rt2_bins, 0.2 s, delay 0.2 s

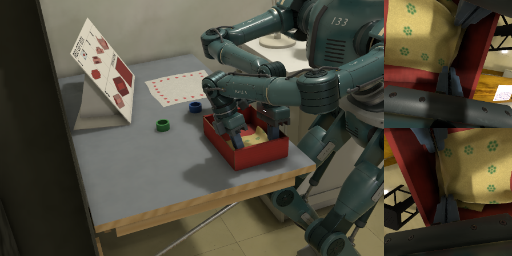R 336 88 807, 6 17 -98, -3 -98 -17, 2. L 436 81 809, -20 27 -94, 3 96 27, 3. Base. Camera 919 1026 1488, -30 -82 -49, -92 37 -7

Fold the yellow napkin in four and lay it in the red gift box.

0 129 125 142 127 126 128 246 129 125 141 121 128 128 245 128 128 128
